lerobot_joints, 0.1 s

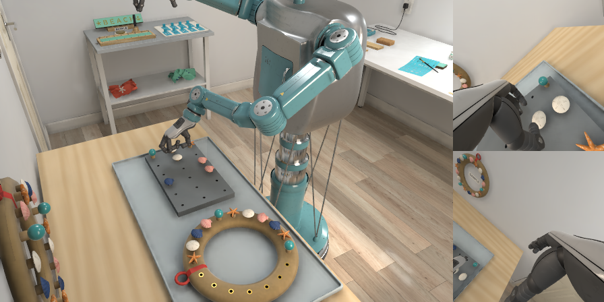R joints 114 33 -59 95 75 -111 55, 490 -170 535, 0 -1 -100, 100 0 0, 96, tips 15 -12 123, 21 106 124, 4 106 125. L joints 62 6 -83 81 19 -82 84, 519 -14 65, 2 1 -100, -99 -13 -2, 26, tips 17 -18 106, 16 -75 107, 7 -44 74. Torso joints 353. Base. Camera 838 1033 820, -37 -73 -57, -89 45 0
{"right_j1.pos": 113.6, "right_j2.pos": 32.7, "right_j3.pos": -59.0, "right_j4.pos": 94.6, "right_j5.pos": 74.8, "right_j6.pos": -111.2, "right_j7.pos": 54.6, "right_grip.pos": 100, "right_thumb_x.pos": 15.0, "right_thumb_y.pos": -12.0, "right_thumb_z.pos": 123.1, "right_index_x.pos": 21.2, "right_index_y.pos": 105.6, "right_index_z.pos": 124.3, "right_middle_x.pos": 4.0, "right_middle_y.pos": 106.3, "right_middle_z.pos": 125.3, "left_j1.pos": 61.9, "left_j2.pos": 6.4, "left_j3.pos": -83.4, "left_j4.pos": 80.9, "left_j5.pos": 19.0, "left_j6.pos": -82.0, "left_j7.pos": 84.4, "left_grip.pos": 27, "left_thumb_x.pos": 16.8, "left_thumb_y.pos": -18.4, "left_thumb_z.pos": 106.4, "left_index_x.pos": 16.3, "left_index_y.pos": -75.1, "left_index_z.pos": 107.4, "left_middle_x.pos": 6.6, "left_middle_y.pos": -43.5, "left_middle_z.pos": 73.7, "t1.pos": 353.4, "forward.pos": 0.0, "left.pos": 0.0, "turn_left.pos": 0.0}

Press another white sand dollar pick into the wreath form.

{"right_j1.pos": 113.6, "right_j2.pos": 32.7, "right_j3.pos": -59.0, "right_j4.pos": 94.7, "right_j5.pos": 74.8, "right_j6.pos": -111.2, "right_j7.pos": 54.6, "right_grip.pos": 100, "right_thumb_x.pos": 15.0, "right_thumb_y.pos": -12.0, "right_thumb_z.pos": 123.1, "right_index_x.pos": 21.2, "right_index_y.pos": 105.6, "right_index_z.pos": 124.3, "right_middle_x.pos": 4.0, "right_middle_y.pos": 106.3, "right_middle_z.pos": 125.3, "left_j1.pos": 61.8, "left_j2.pos": 6.6, "left_j3.pos": -83.5, "left_j4.pos": 81.2, "left_j5.pos": 18.8, "left_j6.pos": -82.0, "left_j7.pos": 84.6, "left_grip.pos": 27, "left_thumb_x.pos": 16.7, "left_thumb_y.pos": -18.3, "left_thumb_z.pos": 106.4, "left_index_x.pos": 16.7, "left_index_y.pos": -75.5, "left_index_z.pos": 107.3, "left_middle_x.pos": 6.6, "left_middle_y.pos": -43.7, "left_middle_z.pos": 73.4, "t1.pos": 353.4, "forward.pos": 0.0, "left.pos": 0.0, "turn_left.pos": 0.0}
